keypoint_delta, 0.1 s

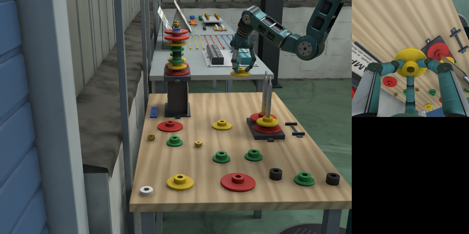R 275 422 1748, -1 100 0, 33 0 -94, 34, tips 0 -25 152, 22 13 152, -23 13 152. Base. Camera 650, 0 35 94, 100 1 0

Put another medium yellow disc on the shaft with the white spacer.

R529464461504500483499500513t500511496i485492493m515492493 B500500500
